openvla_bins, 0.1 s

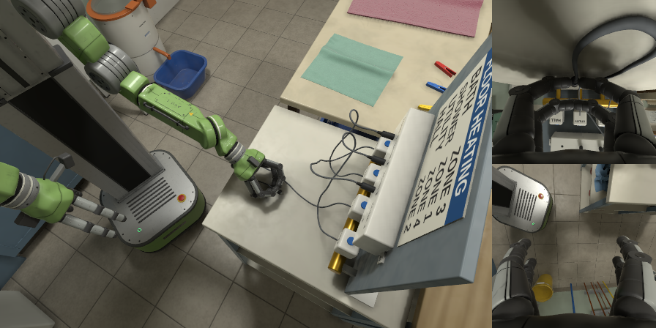R -339 108 595, 27 39 88, 87 29 -39, 126, tips 18 -74 147, 18 74 147, -18 74 147, -18 -74 147. L 91 73 775, 73 63 25, 55 -77 33, 8, tips 19 13 131, 18 -11 131, -18 -6 129, -18 6 129. Camera 748, -10 -45 -89

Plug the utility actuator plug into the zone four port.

128 128 128 128 128 128 255 128 128 128 128 128 128 128 128 128 128 128 128 128 128 128 128 128 128 0 128 127 127 128 128 128 128 128 128 128 128 128
